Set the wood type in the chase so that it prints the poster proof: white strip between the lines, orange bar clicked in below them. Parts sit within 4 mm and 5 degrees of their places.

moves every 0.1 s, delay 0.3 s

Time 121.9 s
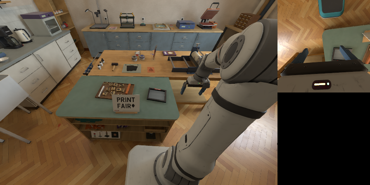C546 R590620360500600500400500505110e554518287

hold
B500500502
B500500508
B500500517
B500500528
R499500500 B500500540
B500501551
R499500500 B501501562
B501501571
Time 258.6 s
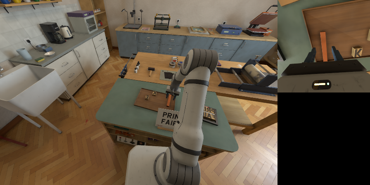C546 R576673396500600500407500537054e560547334

R500510500
R500511500
R500512500
R500513500
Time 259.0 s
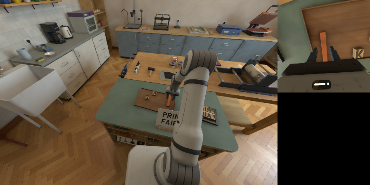C546 R576677396500600500407500536029e561549336

R500513500
R500512499
R500512499
R500509500
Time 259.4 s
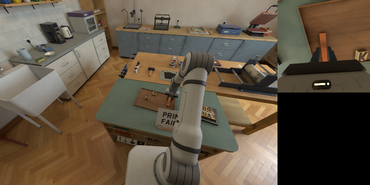C546 R576683396500600500407500537027e561552338

R500506500
hold
hold
hold
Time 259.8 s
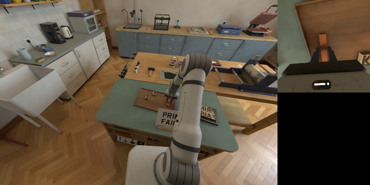C547 R576686396500600500407500537027e562555340

R500500500500501500486
hold
R500500500500500500500
R500499500
hold
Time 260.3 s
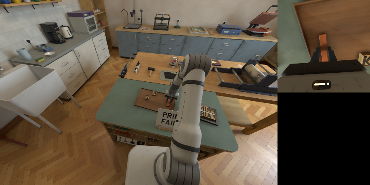C546 R576686396500600500407500537027e562555340

hold
R500497500
R500492500
R500485500
R500479500
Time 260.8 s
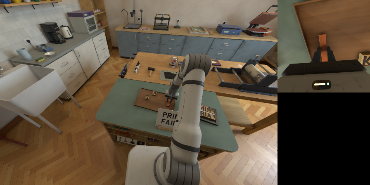C546 R576686396500600500407500537021e562555340

R503479498500503500500
R510483493500507500500
R520488487500514500500
R530491480500522500500
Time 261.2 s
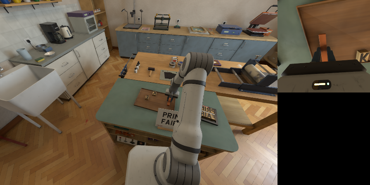C546 R576680396500600500407500537021e561550336

R539493474500528500500
R545496470500533500500
R548497468500535500500
R549498468500536500500
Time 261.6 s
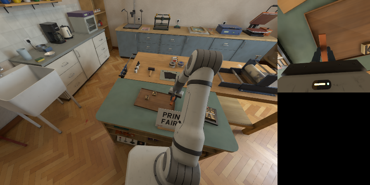C547 R588675388500600500423500563021e567546331

R549500468500536500500
R549502468500535500500
R548503467500535499500
R548504468500535499500
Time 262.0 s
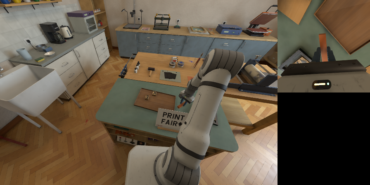C546 R606674376499600500459499591021e578544324

R545505470499533499500
R540506474499529500500
R531506480500523500500
R521505486500516499500
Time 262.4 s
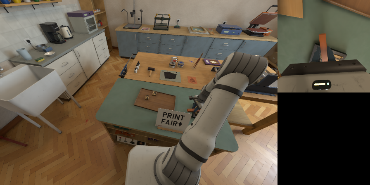C546 R626676363500600501509499600021e590546317

R513504491500509499500
R507502496500504500500
R503500499500502500500
hold
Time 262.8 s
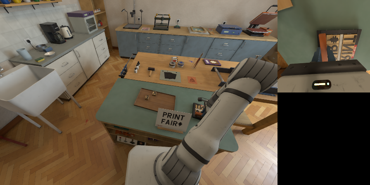C546 R638678355500600500538500592021e596548314

hold
hold
hold
hold
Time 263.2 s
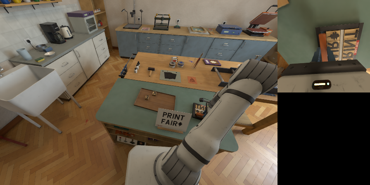C546 R639679354500600500541500591021e597548314

R499505500
R499509499
R500509500
R500506501
R501503503500500499500
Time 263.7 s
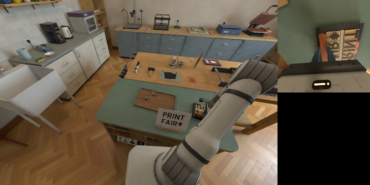C546 R639681354500600500541500591021e597549315

R502501504
R501501503499500497500
R500502501499500496500
R497502501499500497500
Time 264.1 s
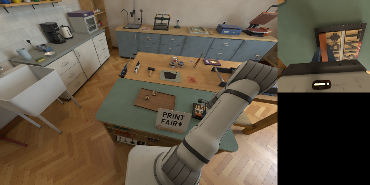C546 R639683355501600500541500591021e598551316

R497501501
R498501501500500501500
R499501500501500503500
R499502500502500503500
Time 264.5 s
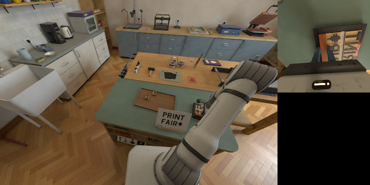C546 R638684356504600498541500591021e597551317

R499503499501500502500
hold
R499501500500500501500
hold
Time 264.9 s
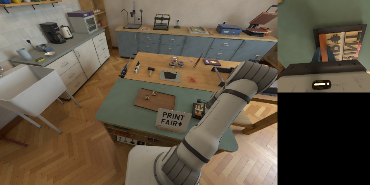C546 R638684356501600500541499591021e598552317

hold
R500500500500500501514
R500500500500500501505
hold
